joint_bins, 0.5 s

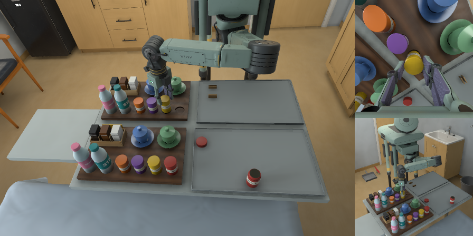R joints -23 109 80 122 68 88 23, 514 -260 99, -1 0 -100, -83 56 1, 43. Torso joints 603. Base. Camera 1206 -3 804, -63 -19 -76, -18 98 -10

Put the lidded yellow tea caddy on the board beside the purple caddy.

129 125 133 130 133 124 126 113 128 128 128 128
